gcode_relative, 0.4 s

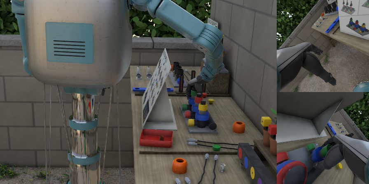R 293 -478 69, 0 0 -100, 79 61 0, 57, tips 15 10 125, 21 83 125, 4 82 126. L 281 -35 94, 0 0 -100, -100 0 0, 96, tips 15 12 123, 21 -106 124, 4 -106 125. Base. Camera -1495 -416 670, 94 11 -31, 13 -99 2

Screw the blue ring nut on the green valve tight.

T1 G91 G1 X0.5 Y0.4 Z0.4 A0.0 B-0.1 C46.2 S64.7
T1 M100 (thumb) 0.4 -2.7 0.1
T1 M100 (index) 0.1 2.9 0.0
T1 M100 (middle) 0.0 4.1 0.0
